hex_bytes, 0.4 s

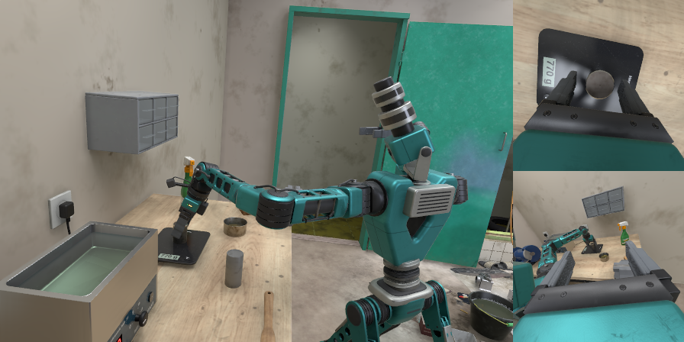R 435 142 1237, -98 7 -17, -17 6 98, 94. L -206 468 987, -37 93 4, 10 -1 100, 76. Camera 534, 2 25 97, 100 -8 0

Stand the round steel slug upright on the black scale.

800800800800800800000850808411800800800258
